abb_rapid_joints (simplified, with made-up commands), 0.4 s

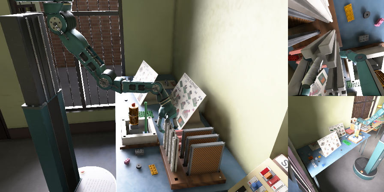R joints 3 30 62 -20 -56 -148, 603 -59 924, 0 0 -100, -87 49 0, 23, tips 0 -21 152, 17 10 152, -16 9 152. Torso joints 828. Base. Camera 593 -943 1565, -11 89 -44, 99 12 -1
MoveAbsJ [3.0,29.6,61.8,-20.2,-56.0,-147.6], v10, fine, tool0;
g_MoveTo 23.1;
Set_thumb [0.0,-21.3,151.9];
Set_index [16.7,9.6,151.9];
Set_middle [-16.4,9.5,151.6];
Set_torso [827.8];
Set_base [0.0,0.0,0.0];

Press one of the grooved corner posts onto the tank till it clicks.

MoveAbsJ [3.0,29.3,65.8,-19.4,-59.5,-149.1], v40, fine, tool0;
g_MoveTo 7.2;
Set_thumb [0.0,2.4,138.2];
Set_index [-10.1,-6.0,132.0];
Set_middle [10.4,-5.6,131.9];
Set_base [0.2,0.0,0.0];
